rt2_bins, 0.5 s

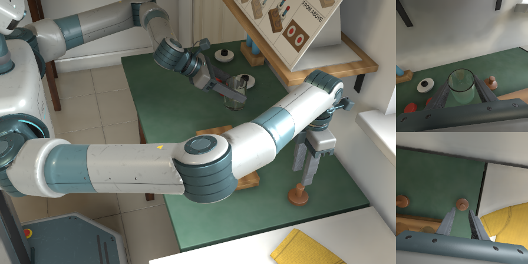R 729 -310 898, 0 0 -100, 1 -100 0, 41. L 690 55 903, 81 -10 -57, -13 -99 0, 67. Base. Camera 251 -992 1720, 21 72 -66, 96 -27 1

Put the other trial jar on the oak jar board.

0 128 128 128 128 128 128 174 84 97 132 128 128 120 142 128 128 128
